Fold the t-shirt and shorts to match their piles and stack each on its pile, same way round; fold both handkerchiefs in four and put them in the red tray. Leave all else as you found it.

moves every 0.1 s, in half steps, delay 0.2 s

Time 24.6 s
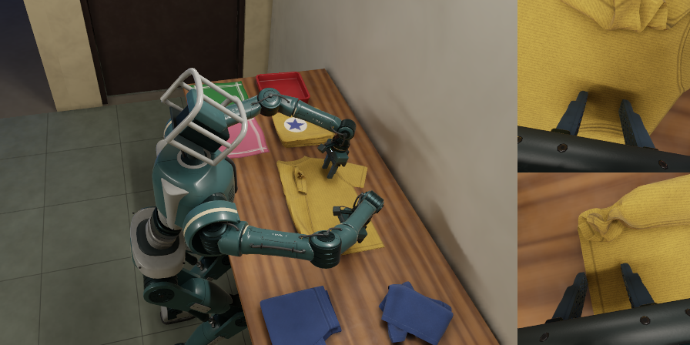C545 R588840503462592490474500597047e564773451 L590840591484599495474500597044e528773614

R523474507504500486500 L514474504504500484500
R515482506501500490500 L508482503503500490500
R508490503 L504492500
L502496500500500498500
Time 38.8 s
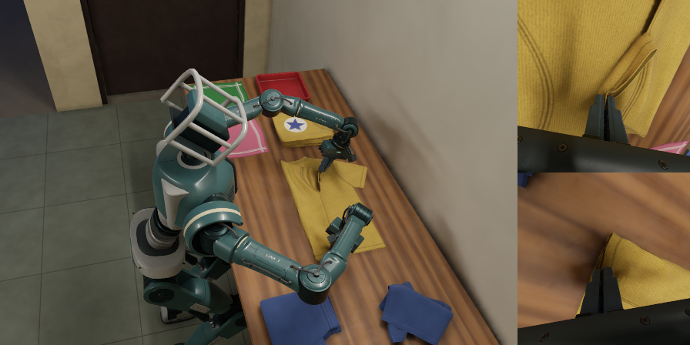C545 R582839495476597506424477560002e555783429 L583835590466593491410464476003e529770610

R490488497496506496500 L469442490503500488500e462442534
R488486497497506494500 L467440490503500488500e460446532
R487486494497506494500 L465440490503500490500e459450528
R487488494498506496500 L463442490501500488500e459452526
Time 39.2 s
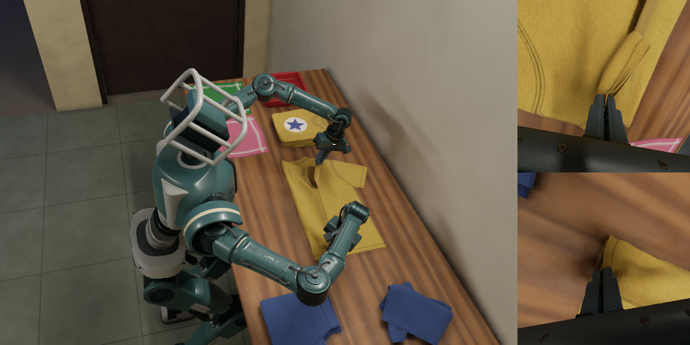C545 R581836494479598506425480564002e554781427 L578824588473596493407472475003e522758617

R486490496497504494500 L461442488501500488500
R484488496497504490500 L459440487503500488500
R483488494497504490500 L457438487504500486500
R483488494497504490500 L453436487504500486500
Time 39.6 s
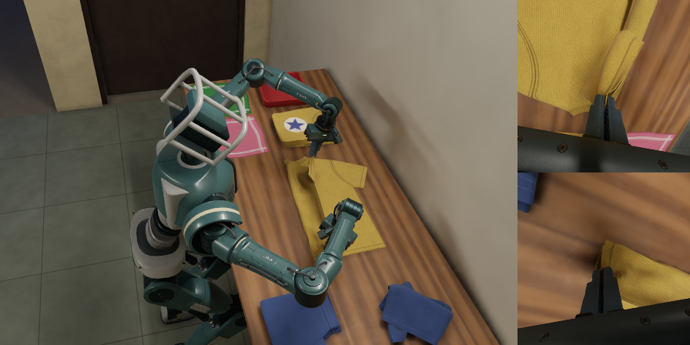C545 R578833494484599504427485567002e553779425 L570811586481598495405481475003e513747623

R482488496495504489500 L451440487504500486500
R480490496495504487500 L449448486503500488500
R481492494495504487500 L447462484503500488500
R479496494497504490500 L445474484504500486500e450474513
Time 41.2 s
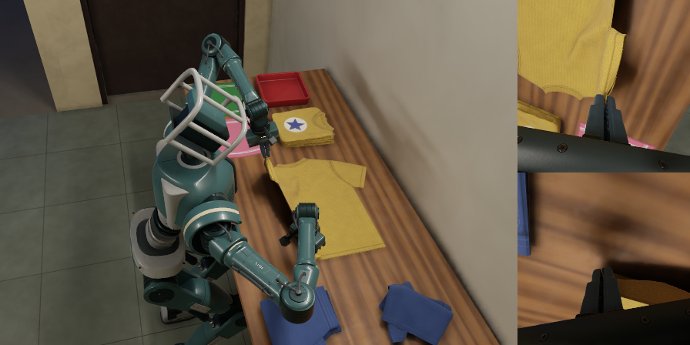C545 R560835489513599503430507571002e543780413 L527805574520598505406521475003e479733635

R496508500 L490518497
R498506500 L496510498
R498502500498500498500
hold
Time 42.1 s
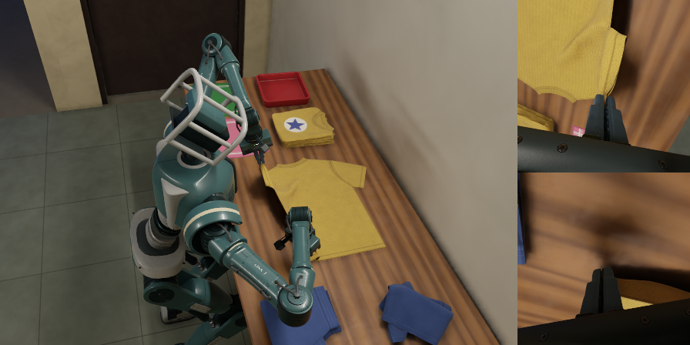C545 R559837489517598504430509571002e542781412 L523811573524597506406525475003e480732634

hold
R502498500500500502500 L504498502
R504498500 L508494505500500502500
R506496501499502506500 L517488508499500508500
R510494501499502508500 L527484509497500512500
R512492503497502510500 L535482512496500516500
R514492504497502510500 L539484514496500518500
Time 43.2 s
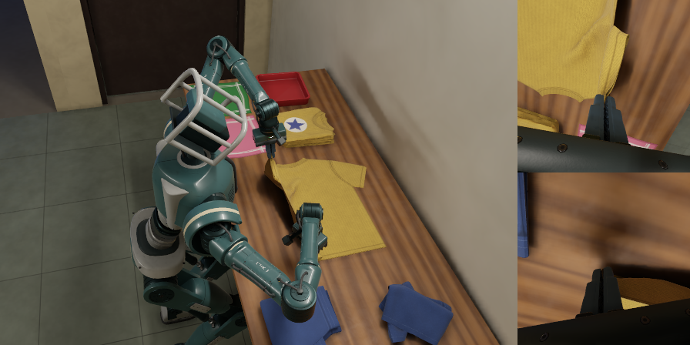C545 R562835489506600502431503573002e545780416 L534806577508600502404509475003e486736636

R514498504498502514500 L547504515496500520500e540512486
R514500504498504514500 L548510517494498521500e546518487
R514502504498504514500 L549518515494498521500
R514504504498502514500 L549524515496500522500
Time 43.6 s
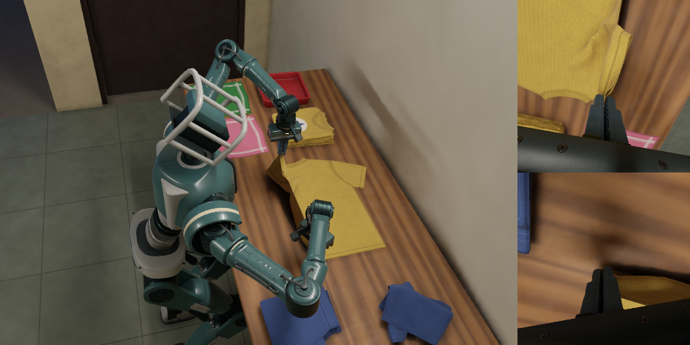C545 R565834490498600500432498573002e547780418 L543806580496600499403496475003e492738634

R514504504498502516500 L549528515496500520500
R512504503498502516500 L547530515494500519500
R512502503498504514500 L543532515494500519500
R512504503499504512500 L541532513496500520500
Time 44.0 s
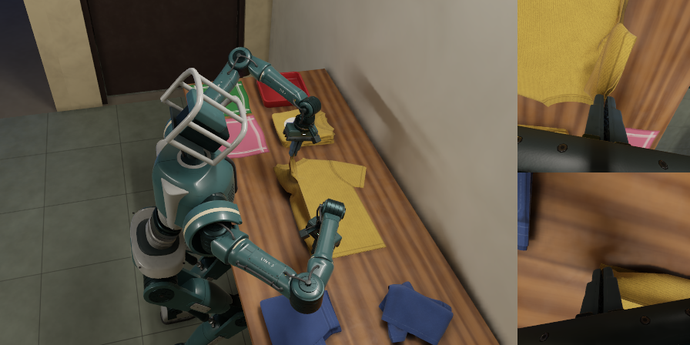C545 R568835491487599499434492575002e550780421 L553811583480598495405480474003e503743630

R510504503499502512500 L539532510496500520500
R510506503498502514500 L535534510496500520500
R510506503498502514500 L533540512496500518500
R510508503499502512500 L531542510496500516500
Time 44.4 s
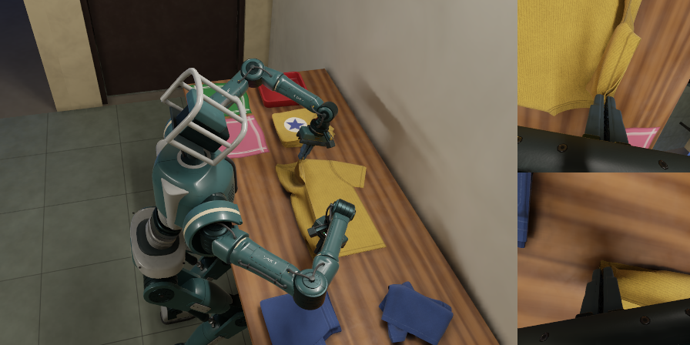C545 R570836491477597498437486576002e552781425 L562817586466594491410465476003e514752624

R508508501499502510500 L527540509496500516500
R506506501499502510500 L523538507496500514500
R504506500499502508500 L519534506497500512500
R504506500499502506500 L513528506497500510500
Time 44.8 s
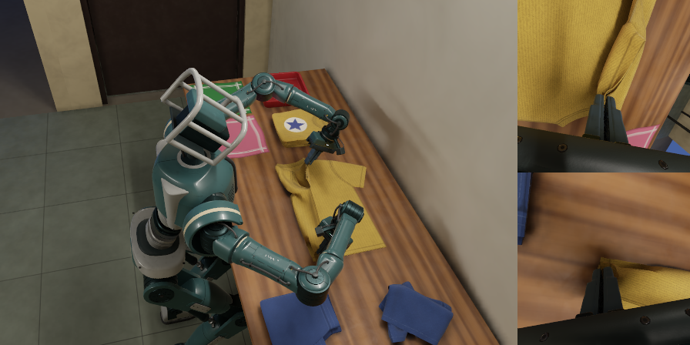C545 R572837492468595497439482577002e555782428 L569826588454588488415453477003e523762618

R504504500500502504500 L510520503499500506500
R502502500500502504500 L506514501500500504500
hold
R500500500
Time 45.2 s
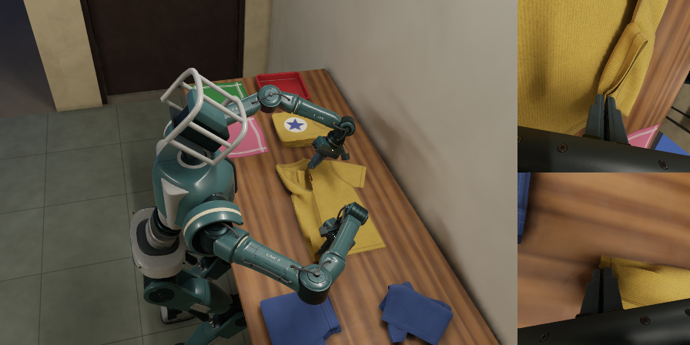C545 R573839492464593497441479578002e556783430 L572832589448584486419446478003e528769612

hold
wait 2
R500498500500500498500 L498494500500500498500
R500496500 L492486499502500496500
R498494500500500496500 L486474496503500494500e482464518
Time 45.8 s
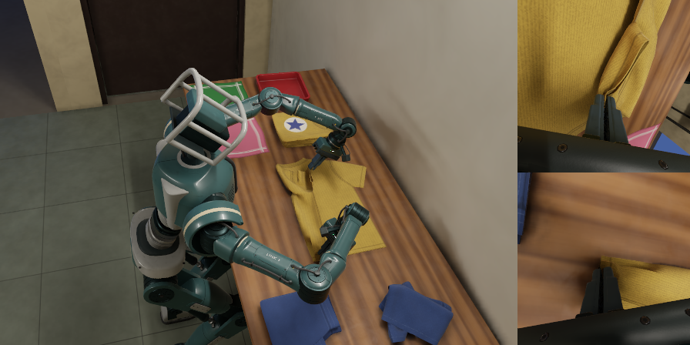C545 R573839492463593497442479578002e556783430 L572833589447584486419446478003e529770611

R498492500501500494500 L479464494503500492500
R496488498501500490500 L471456493503500488500
R494488497501500490500 L465450490504500486500
R492490497501500490500 L461448490504500484500
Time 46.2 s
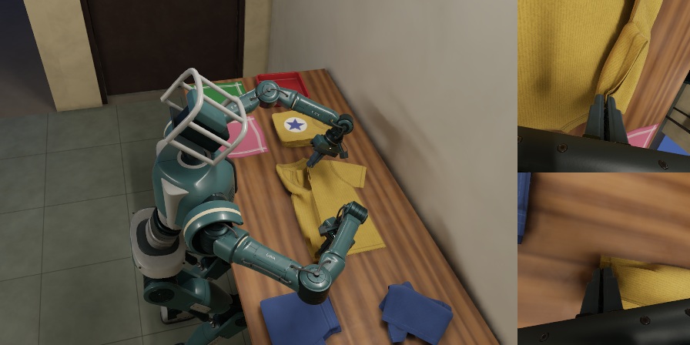C545 R573837492465594497441480578002e555782429 L569828588451586487417449477003e525764615

R490490497501500488500 L459448487504500484500
R491492495502500486500 L455450487504500484500
R489494495500500486500 L451452487504502484500e445450528
R487496494500502486500 L447452486504502482500
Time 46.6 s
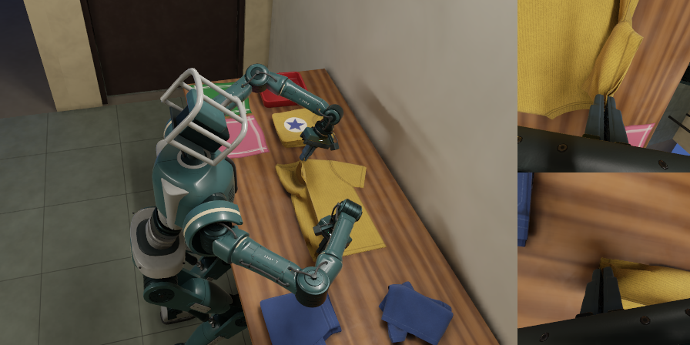C545 R571835492473596498439485578002e553781426 L561817586461592490412460476003e515753624

R483496494502502486500 L443452484504500480500
R483496494502500484500 L442460481504500478500
R483498494502500484500 L441474483506500481500
R483500494502500486500 L443492484
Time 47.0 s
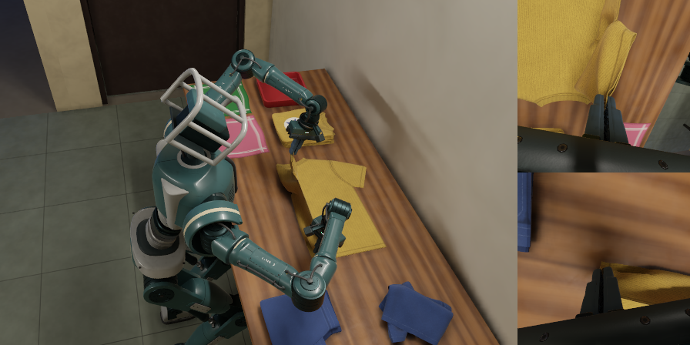C545 R568834490485599499438491578002e549780421 L549806582476597493406475475003e500741631

R483504494501500488500e486492482 L443508484e470490513
R485508494501500488500 L445526484e479498512
R485512494501500488500 L443538484498500504500e485504512
R485514494501500490500 L445546484
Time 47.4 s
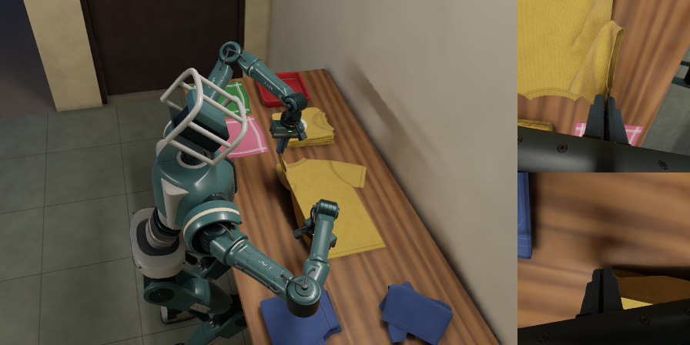C545 R565834489494600500437496578002e547779418 L538805579483598496405482475003e494739634

R485514494501500490500 L447548486500500504500
R485512494501500490500 L447548486499500506500
R485510494501500490500 L447546486497500506500
R485510494501500490500 L449546486497500506500
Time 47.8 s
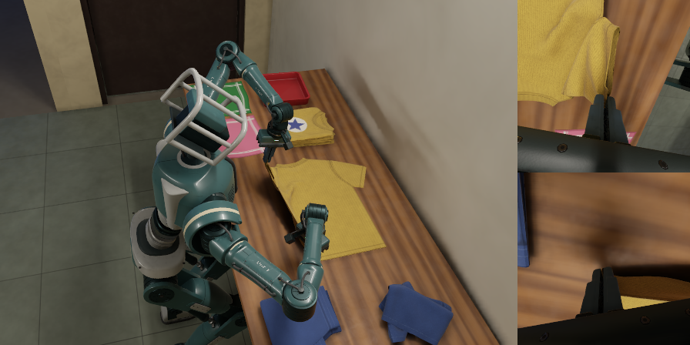C545 R561837488503600502437501578002e544780414 L525815576480598495405479475003e491741637

R485510494501502492500 L451548488497500508500e508510501
R486510496503500492500 L453548489499500508500
R488510497503500492500 L457546489499500508500
R491510495501500492500 L459544489497500508500
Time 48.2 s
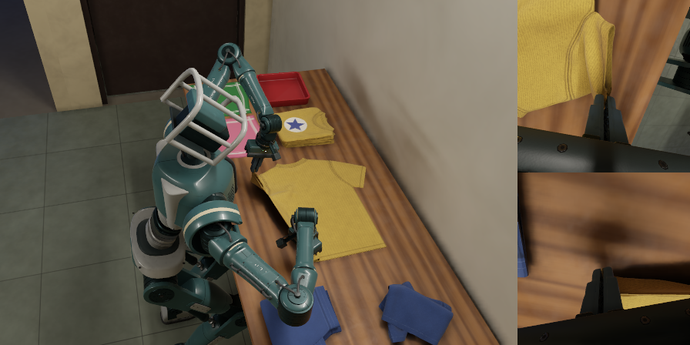C545 R558839487509600502438504578002e542781412 L515824573476597493406475475003e492743638

R491508495501500494500 L465540492497500508500
R492506497500500496500 L470536495e516522504
R494506497500500496500 L478530496500500504500e515532510
L484520496e511528509
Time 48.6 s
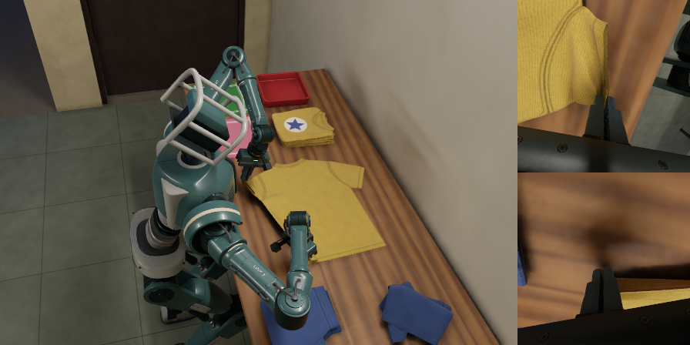C545 R556840486514599504437506578002e540782410 L507833571471595492408470475003e496747637

R498502498500502498500 L490512499500500502500e506514503
hold
hold
hold
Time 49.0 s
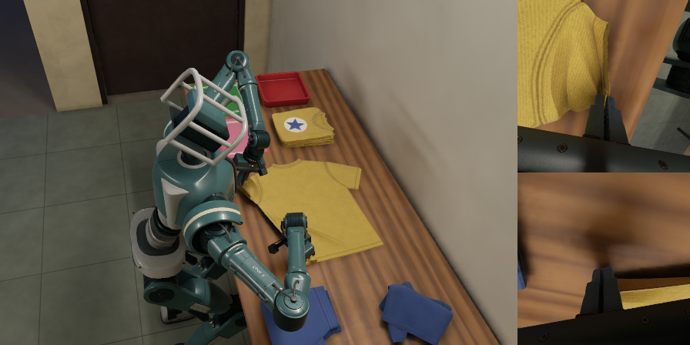C545 R555841486516599504438507578002e539782410 L503838570469595491409468476003e498751639

hold
hold
R494500497499500506500
R486500496497502512500
R481500494494504517500
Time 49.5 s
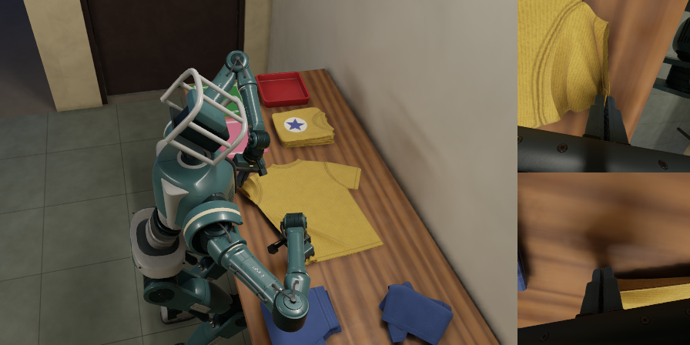C545 R554841486515599504438506578002e539782409 L503838570469595491409468476003e498751639

R477500493494504519500
R477500491494506521500
R477500491494506521500
R475500493493504523500
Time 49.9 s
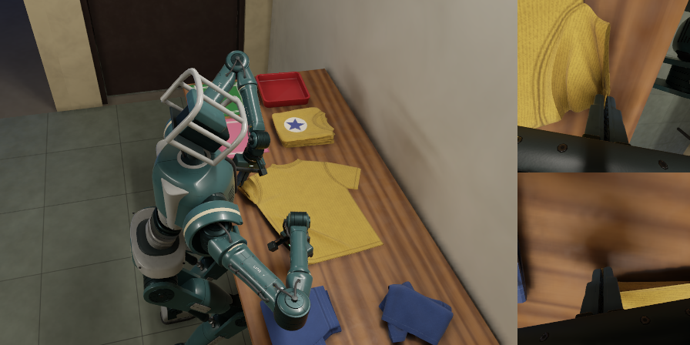C545 R550841485501600500440501580002e540782411 L503838570469595491409468476003e498751639

R477500493494504521500
R481500494496504518500
R487500494496504514500
R492500497
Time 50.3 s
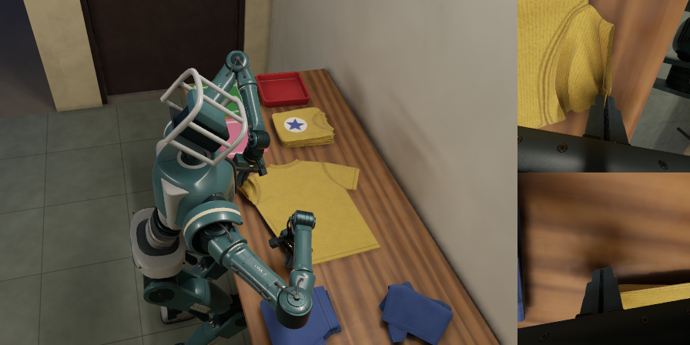C545 R545841483488599496442496581002e541782412 L503838570469595491409468476003e498751639

hold
hold
hold
R502498500 L502496500
R504496500 L508492503
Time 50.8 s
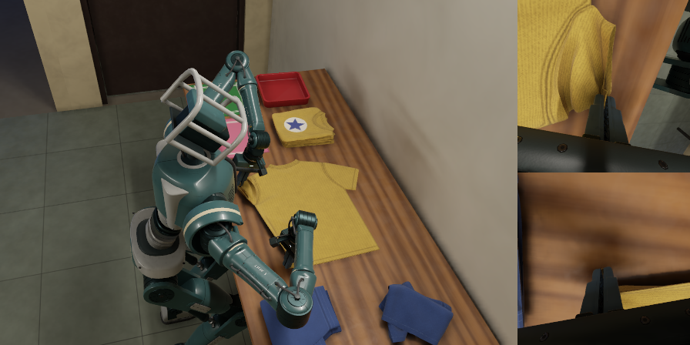C545 R544841483483598495443494582002e541783412 L503838570469595492409468476003e498751639

R508492501 L514484504500500498500
R512490501 L519478506
R516488504500500502500 L527470509502500496500
R518486504 L531466510502500496500
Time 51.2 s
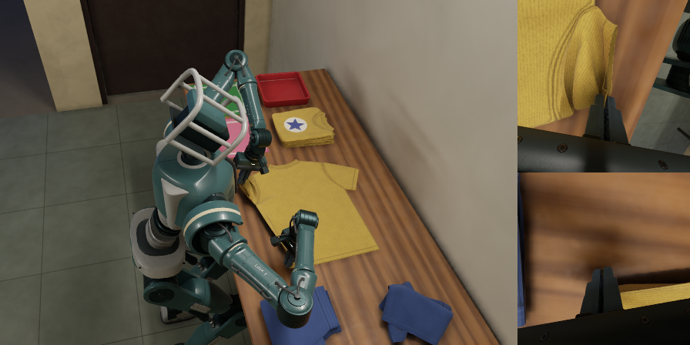C545 R545840483483598496443494582002e542782412 L505836571470595491408468476003e497751639

R519482506 L535462510502500496500
R519482506 L535460510502500496500
R520482504500500502500 L537458510501500494500
R520482504e507484509 L537458512501500494500
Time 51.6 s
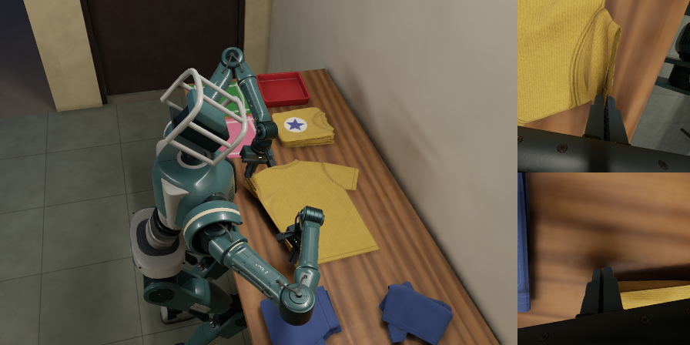C545 R549837484482598495443494582002e543781413 L512828573472596493408471475003e495749639

R519482506500502502500e509486509 L537458512503500494500e491482495
R519482506 L537458510e495480491
R520482504500500502500 L537456508502500496500e495480493
R522482504 L537458510502500496500
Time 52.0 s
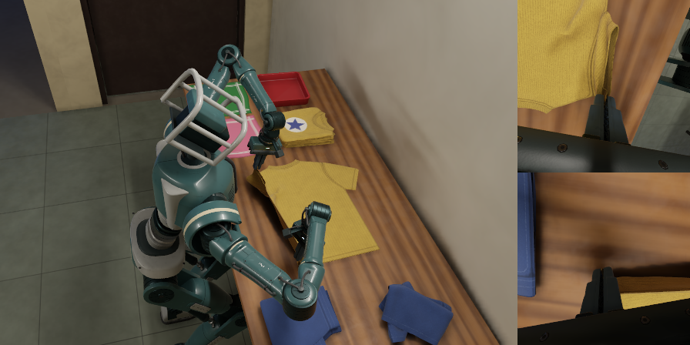C545 R553833485481598495444493582002e545779416 L521818575477597494406476475003e492745639

R522484504498500502500 L539466512
R524490505498500504500 L543476513
R528496505497500506500 L547488515498500504500
R527500507499502508500 L547500515497500508500
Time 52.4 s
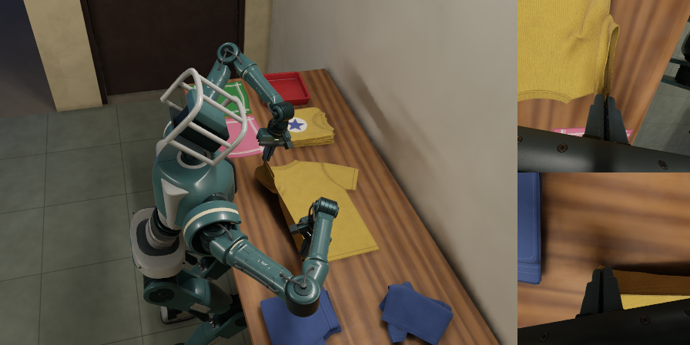C545 R557830486479598494443493582002e547778418 L528811577478597495406478475003e492743638

R524504505497502510500 L545514515497500510500
R520510504497500510500 L541526513498500514500
R516514504497500510500 L539534512496500516500
R514514504497500510500 L537538512496500516500e542524481
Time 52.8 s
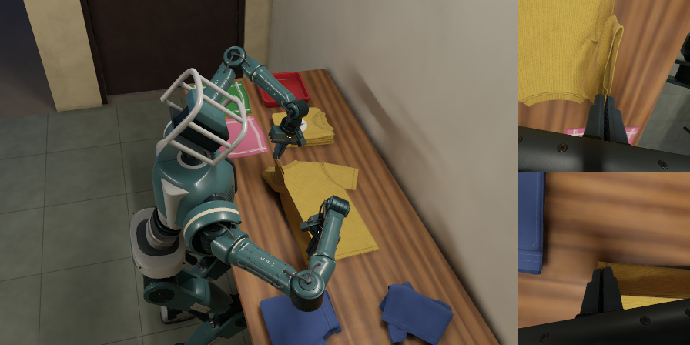C545 R563830487472596493444490582002e551778422 L539813581471595492408470475003e500747635

R514514502497500510500 L537540512496500516500e543524479
R514514502499500510500 L537538510496500516500
R514514504499500510500 L537540512496500516500
R514514504497500508500 L537540512496500516500
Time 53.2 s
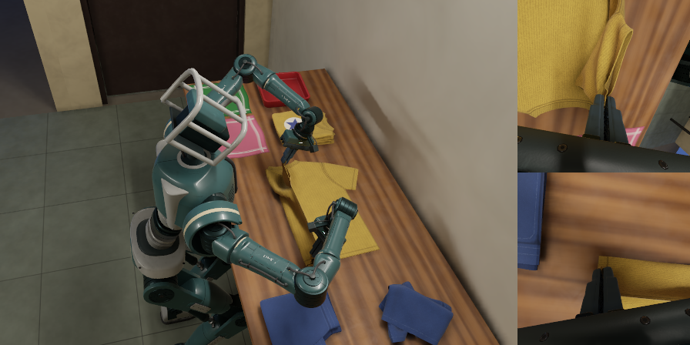C545 R566833488465593491445488583002e553780426 L547821583460591489412458476003e509752631

R514512504497500508500 L537538512496500516500
R514512502497502510500 L535536510496500516500
R512512501497502510500 L533534510496500516500
R512512503497500508500 L531532510496500514500
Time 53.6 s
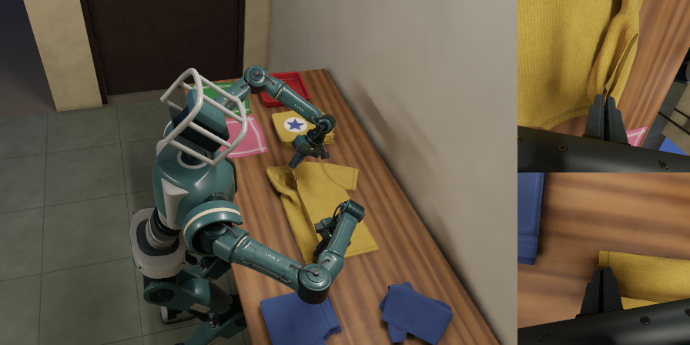C545 R569836489460591489446486583002e555781429 L554828585450586487417449478003e516759627

R510510503499500508500 L529530509497500512500
R508510501499500506500 L525526509497500512500
R508508501497500506500 L521522506499500510500
R508506501 L515518506499500506500
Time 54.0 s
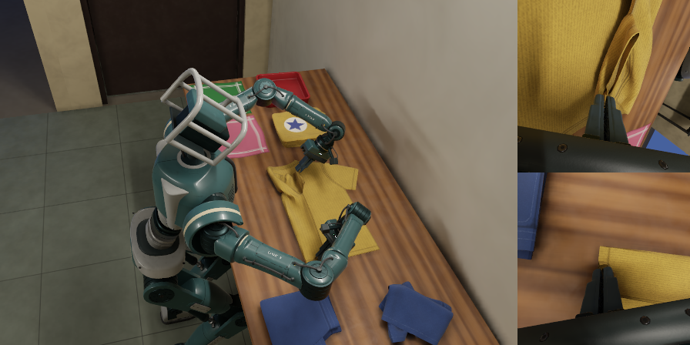C545 R571838489454588488447484583002e557783432 L560835587442580484423440479003e523768621

R504504502500500502500 L511512505500502504500
R502502500500500502500 L508506503
L504504500
hold
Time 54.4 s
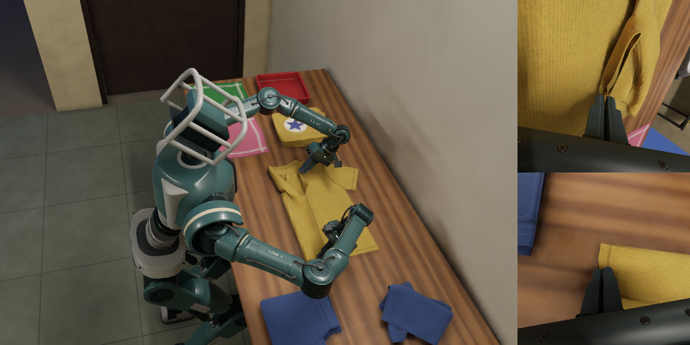C545 R572840489452587487447483583002e558784435 L564838588438577484426436481003e528774615

R500500500
hold
hold
R498498500500500498500 L496492498500500498500
R496496500500500496500 L491484493503500494500
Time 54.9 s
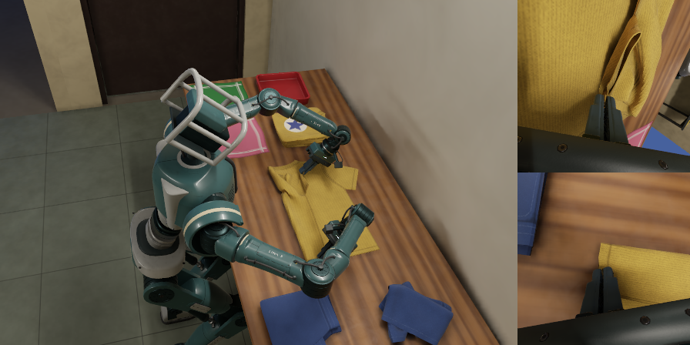C545 R572840489452587487447483583002e558784435 L564838588438577484426436480003e528774615

R494490497503502494500 L483474486503500488500
R492488497503502492500 L478464479504500484500
R490486497503500490500 L472454477504500480500e464436530
R488484499503500488500 L469452474506500481500
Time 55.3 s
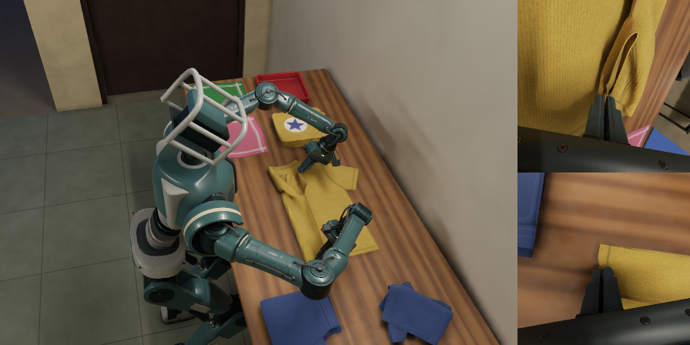C545 R571838489455589488447484583002e557783432 L561833585444582485421442479003e524767620

R486484496503500488500 L469450474506500479500
R488484497503500490500e488486481 L469450474504500478500
R486484496503500490500e486484478 L464450478504500480500
R480484496503500488500 L456450481504500482500
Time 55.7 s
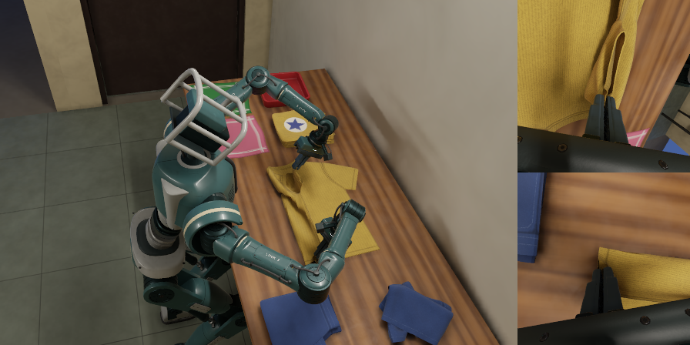C545 R569835489462592490445487583002e555781429 L555824581456589489414455477003e517757624

R478484496503500488500 L454450483504500484500
R478482496503500488500 L451450485504500484500
R481484494503500490500 L451452485504500484500
R481486494503500490500 L453454485504500484500
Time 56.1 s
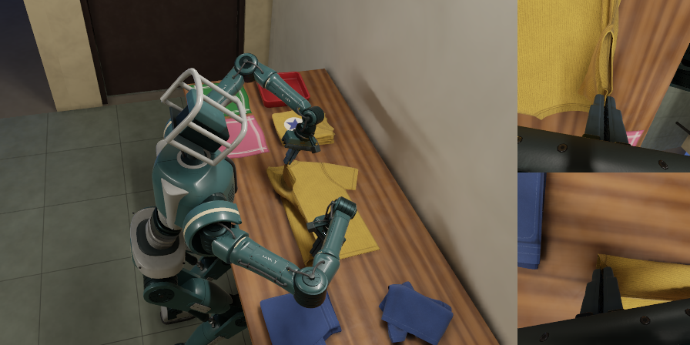C545 R565832488470595492444489582002e552779424 L546813577468594492409467476003e508748629

R479490494503502490500 L453468485504500486500e457470509
R478498496501502490500 L451488485503500490500e465478508
R478508496501500494500 L451514485503500494500e477490509
R476514495500500496500 L451532485500500496500e487500511
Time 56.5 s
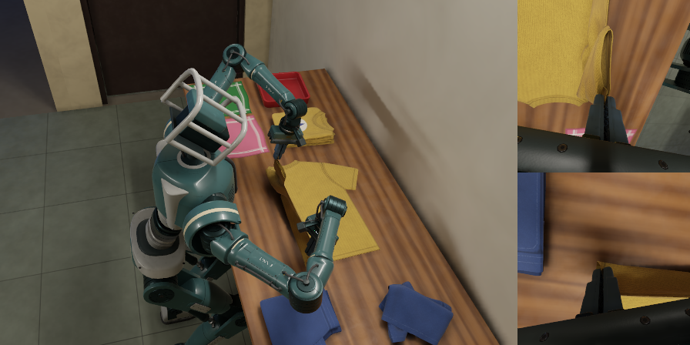C545 R561829487478597495444492582002e549778420 L535806573479598494406478475003e498741632

R479518494500500496500 L453540485500500498500e493504509
R479516494500500496500 L455538487500500498500e495502506
R482514496502500498500 L461534490500500498500
R486512496502500498500 L469528490500500498500
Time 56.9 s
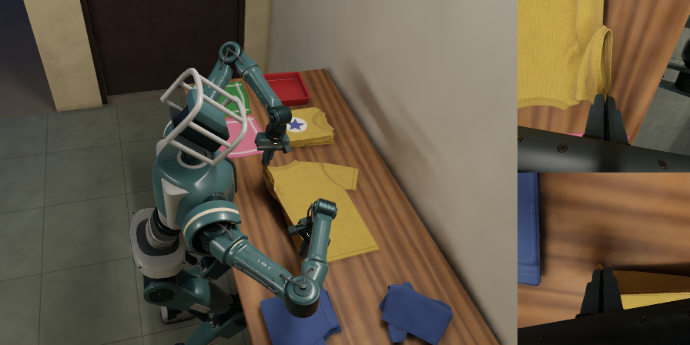C545 R556832486481598495443494582002e546778417 L525812570482598495405481475003e494740634

R490508497500500498500 L479520492
R494504497 L487512494
R496502500
L498502500
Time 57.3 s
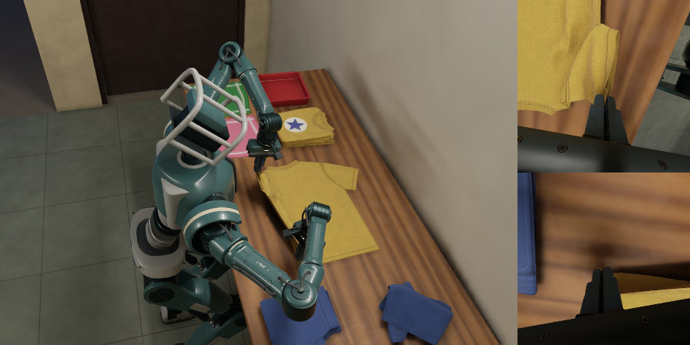C545 R553834485483598496443494582002e545779415 L519817568483598496405482475003e494740634

hold
hold
hold
hold
